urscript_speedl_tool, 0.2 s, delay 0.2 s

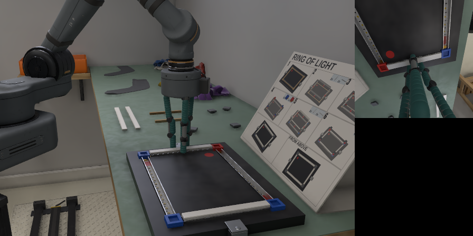R 11 341 851, 1 100 -1, -70 0 -72, 27. Base. Camera 381, 0 30 95, 100 0 0

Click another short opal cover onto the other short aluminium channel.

speedl(in_tool([0.000, 0.000, -0.006, 0.02, 0.02, 0.00]), a=5)
rq_move(172)
set_base([0.000, 0.000, 0.00])
